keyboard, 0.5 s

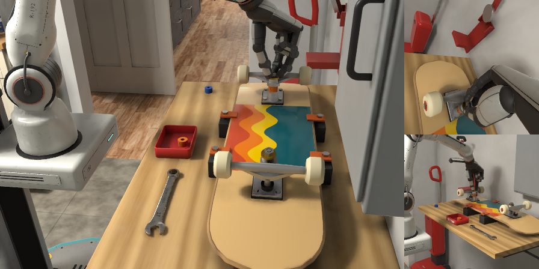R 172 431 1080, 2 98 -19, 87 8 49, 7, tips 22 53 176, 34 79 177, 8 82 178, -14 61 80, -31 59 72. Base. Camera 573, -2 50 87, 100 4 0

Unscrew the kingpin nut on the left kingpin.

> d1 r1 w1 i1 q11 j2 x7 thumb -1 -2 1 index 0 1 1 middle 0 2 0
